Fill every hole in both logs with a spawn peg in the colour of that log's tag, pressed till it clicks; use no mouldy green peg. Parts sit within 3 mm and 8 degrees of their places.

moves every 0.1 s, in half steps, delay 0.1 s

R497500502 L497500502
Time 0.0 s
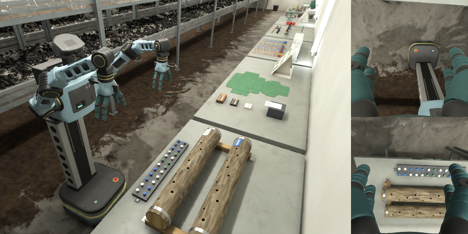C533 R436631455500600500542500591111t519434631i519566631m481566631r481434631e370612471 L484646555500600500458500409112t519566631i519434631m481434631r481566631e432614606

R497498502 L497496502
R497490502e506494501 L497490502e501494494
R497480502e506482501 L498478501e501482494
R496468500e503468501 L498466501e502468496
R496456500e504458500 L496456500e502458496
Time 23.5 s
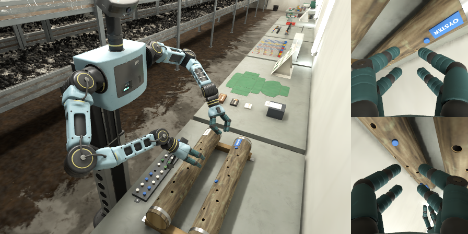C533 R528681434577564507454547575024t518480632i519521632m481520631r481480631e428636383 L564679488532576444594483531025t518520631i519479632m481480631r481521631e520618586

R381506539520518525500 L376512558507502515500i500501499
R379520540520518525500 L374524559506502513500
R381534539522518524500 L376538558506500513500
R387552535519516523500 L382554557507500512500
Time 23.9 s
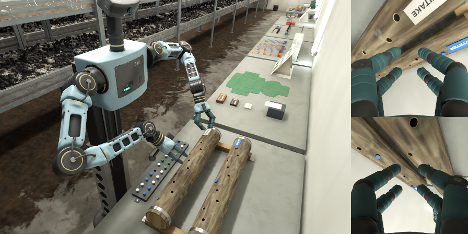C533 R509682441568573508457531585024t518480632i519520631m481520631r481480631e419636382 L544681498526580446595489530024t518520631i519480631m481480631r481521631e513609596

R394566530519516523500 L389566552507500512500
R405576528519516523500 L396578548507502512500
R411586527520516525500 L404588546506502513500
R417594526520518525500 L410596541506500513500
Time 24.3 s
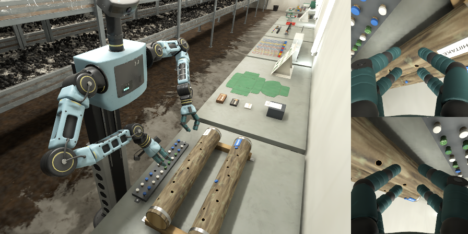C533 R491694446558580511462516591024t518480632i519520631m481520631r481480631e410638383 L526693507521584449595494530024t518520631i519480631m481480631r481521631e509606599

R424600526519518523500 L418604539506500513500
R442592520516514518500 L435596531506500510500
R465572512 L460574520
R484550505 L482552509
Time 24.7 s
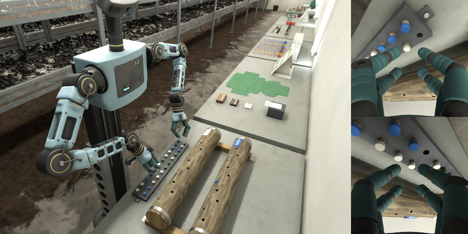C533 R480710450549586514470501595024t518480632i519520631m481520631r481480631e405641386 L513709513515586452596500530024t518520631i519480631m481480631r481521631e507612599

R494536501 L495538503
R497530499501500502500 L497532499
R497526499 L497526499
R497520499 L497520499
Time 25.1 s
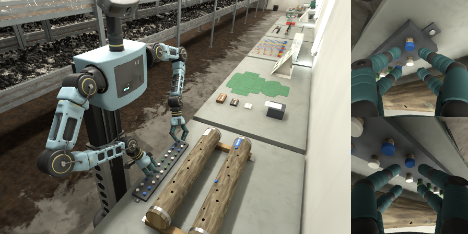C533 R479716450548586515470500596024t518480632i519520631m481520631r481480631e404643388 L512716514515587452596500529024t518520631i519480631m481480631r481521631e507618597

R498512501
hold
hold
hold
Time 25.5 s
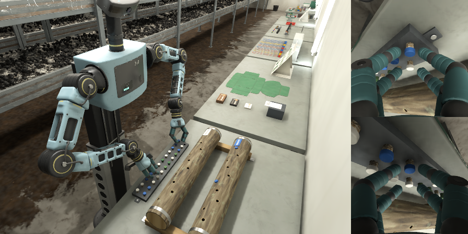C533 R479718450548586515470500596024t518480632i519520631m481520631r481480631e404644389 L512718514515587452596500529024t518520631i519480631m481480631r481521631e507620597

L500500500
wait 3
R497500499t500506500i500495500m500494500r500504501 Lt500496501i500505500m500506500r500494500
hold
Rt500506499i500495500m500494500r500504500 Lt500496500i500505500m500506500r500494500
Rt500506500i500495500m500494500r500505500 Lt500494500i500505500m500506500r500494500
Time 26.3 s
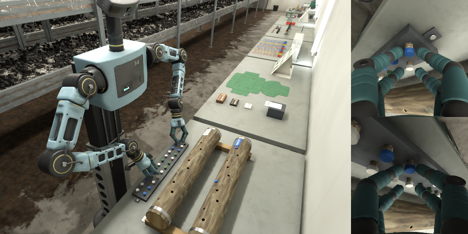C533 R479718450548586515470500596015t518485632i519516631m481515631r481483631e404644389 L512718514515587452596500529016t518517631i519484631m481485631r481516631e507620597

Rt500506500i500495500m500494500r500506500 Lt500494500i500505500m500506500r500494500
Rt500500499i500500499m500494500 Lt501500500i500501500m500506500r500494500
Rt500499499i500500499m500494500r500505500 Lm500506500r500494500
Rm500494500r500505500 Lt500501499i500500499m500505499r500494499
